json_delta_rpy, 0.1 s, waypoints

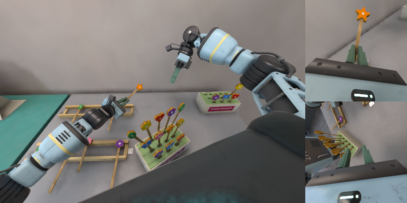R 505 -296 269, -25 51 -82, 75 -44 -50, 34. L 593 -58 138, 64 -72 -26, -73 -46 -50, 9. Base. Head -21 43. Camera 96 -30 575, 68 -26 -69, -36 -93 0

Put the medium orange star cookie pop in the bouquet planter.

{"right": {"position": {"x": 18.1, "y": 56.2, "z": 30.3}, "rotation": {"roll": 5.4, "pitch": 2.7, "yaw": -2.6}}, "left": {"position": {"x": -13.2, "y": -56.4, "z": 14.4}, "rotation": {"roll": 0.3, "pitch": -6.9, "yaw": -5.9}}, "base": {"forward": 0.2, "left": -0.6, "turn_left": 0.0}, "head": {"pan": 0.2, "tilt": 0.0}}
